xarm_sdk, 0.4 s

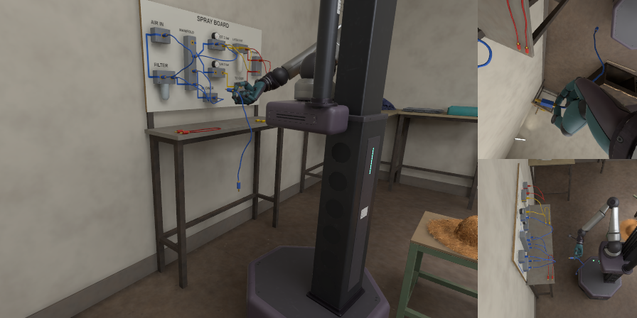R 378 100 969, 21 95 25, -3 26 -97, 0, tips 16 37 106, 19 53 108, 7 45 63, -10 43 56, -22 42 51. Base. Camera -502 873 996, 71 -66 -25, -68 -74 2
arm.set_servo_cartesian([378.1, 99.6, 969.2, -75.7, 4.9, -11.4])
arm.set_gripper_position(0)
arm.move_thumb(16.5, 37.2, 106.2)
arm.move_index(18.8, 53.3, 108.3)
arm.move_middle(6.5, 44.8, 63.3)
arm.move_ring(-10.3, 42.7, 56.1)
arm.move_little(-21.6, 41.6, 51.3)
base.move(0.0, 0.0, 0.0)

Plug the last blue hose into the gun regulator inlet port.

arm.set_servo_cartesian([378.3, 99.5, 1015.8, -75.7, 4.9, -11.4])
arm.move_thumb(17.4, 41.4, 104.3)
arm.move_index(19.8, 48.6, 105.2)
arm.move_middle(6.5, 44.9, 63.5)
arm.move_ring(-10.4, 42.6, 56.0)
arm.move_little(-21.1, 41.5, 51.6)
base.move(0.1, -0.2, 0.0)
